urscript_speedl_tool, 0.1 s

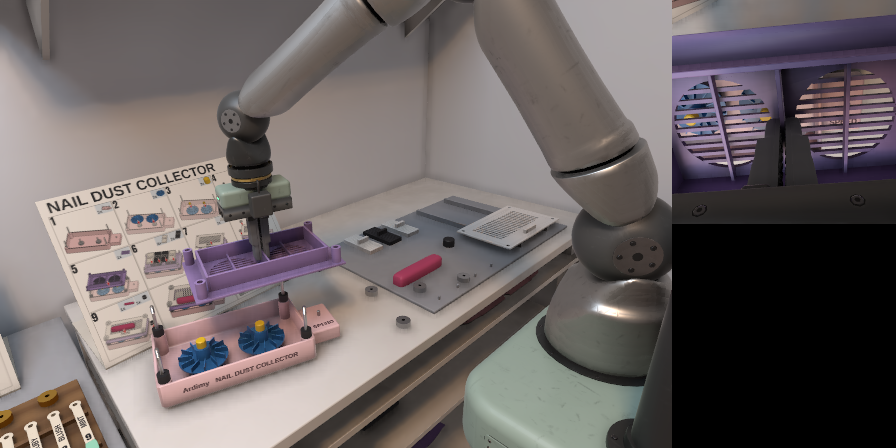R -142 325 666, 0 100 0, 90 0 44, 2. Base. Camera 492, -2 39 92, 100 5 0

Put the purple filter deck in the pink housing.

speedl(in_tool([-0.089, -0.205, 0.048, 0.00, 0.00, 0.00]), a=5)
rq_move(255)
set_base([0.000, 0.000, 0.00])
